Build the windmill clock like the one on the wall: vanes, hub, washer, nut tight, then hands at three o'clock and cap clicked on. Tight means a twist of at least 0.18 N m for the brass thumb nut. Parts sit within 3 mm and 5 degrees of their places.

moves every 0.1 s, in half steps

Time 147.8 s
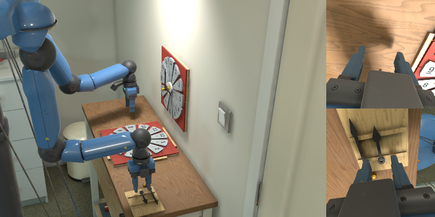C528 R475770581500600500406500466039e396715570 L453765740500600500534500406059e388708693

R500530500
R500520500
R500508500
R500502500500500500483
hold
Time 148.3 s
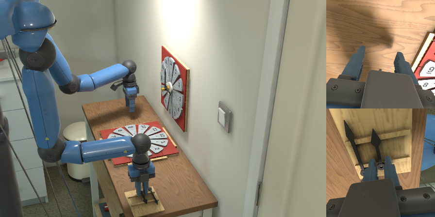C528 R475774581500600500406500466015e396715570 L453765740500600500534500406059e388708693

hold
hold
R500502500
R500496500
R500484504
R497460518
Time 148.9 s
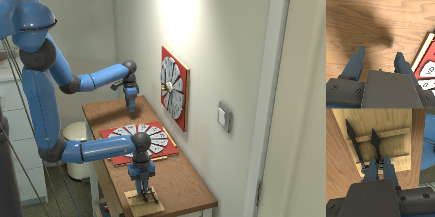C528 R475772582500600500406500466014e396715570 L453765740500600500534500406059e388708693

R495442538
R493440570
R492450596
R491470613
R489488621
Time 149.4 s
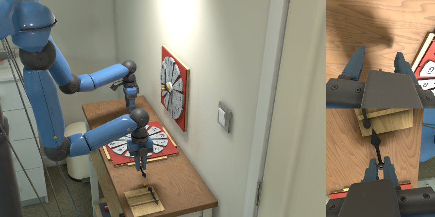C528 R473760606500600499406500466014e401715572 L453765740500600500534500406059e388708693

R489496626
R489500626
R488500627
R488500627
R489500626
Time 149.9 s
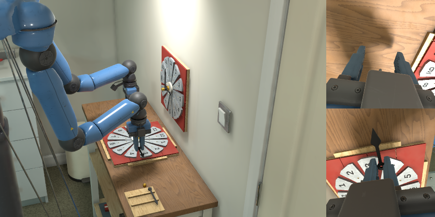C528 R469759641500600499406500466014e411713584 L453765740500600500534500406059e388708693

R489500626
R490500623
R490500616
R492500596
R494500571
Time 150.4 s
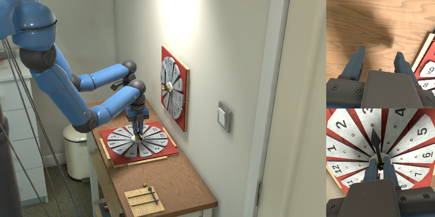C528 R467760669500600499406500466014e420705604 L453765740500600500534500406059e388708693

R496504540
R499508514
R502506503
hold
R500500500
hold
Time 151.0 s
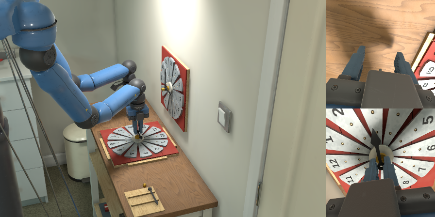C528 R467761674500600500406500466014e421703608 L453765740500600500534500406059e388708693

hold
hold
R499506498500502500500
R499512498500504500500
R499516498
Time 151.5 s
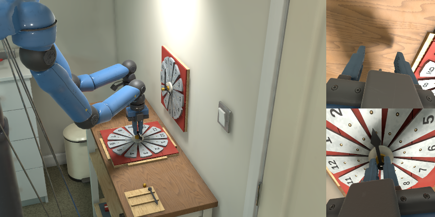C528 R466762674500600500405500468014e421703608 L453765740500600500534500406059e388708693

R500514500
R500508500
R500502500
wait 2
R500500500
R500502500
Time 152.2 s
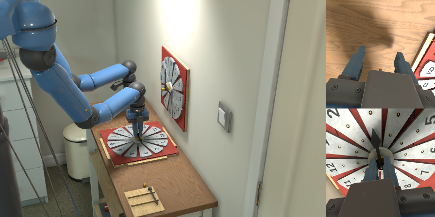C528 R466765674500600500405500468014e421703608 L453765740500600500534500406059e388708693

R500504500
R500506500
hold
hold
hold
R497504499
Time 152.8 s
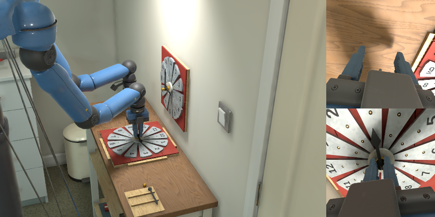C528 R466766674500600500405500468014e421703608 L453765740500600500534500406059e388708693

R497508499
R500510500
R500516500
R500520500
R500522500
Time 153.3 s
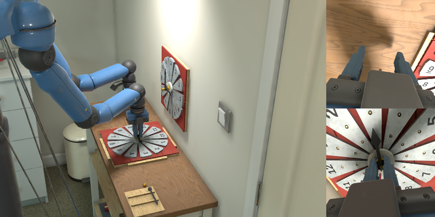C528 R466766674500600500405500468014e422702608 L453765740500600500534500406059e388708693

hold
hold
R499516498
R499508498
R500502500
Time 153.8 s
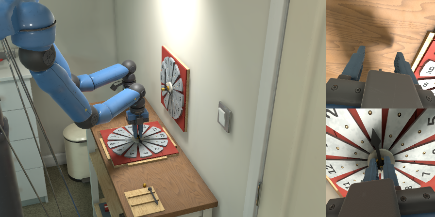C528 R466766674500600500405500468014e422703608 L453765740500600500534500406059e388708693

R500498500
R498496501
hold
hold
R500496500500500500510
R500496500500500500509
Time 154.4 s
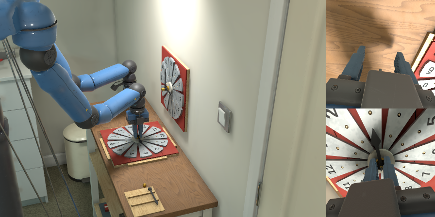C528 R466766674500600500405500468014e421703608 L453765740500600500534500406059e388708693

hold
hold
hold
R499500498
R500496500
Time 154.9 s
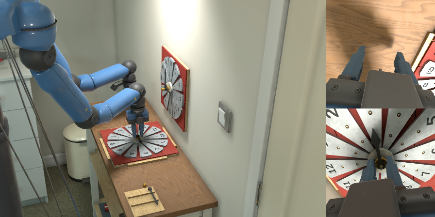C528 R466766674500600500405500468023e421703608 L453765740500600500534500406059e388708693

R500488500
R499474498500500500516
R500460496
R501460483
R506474464
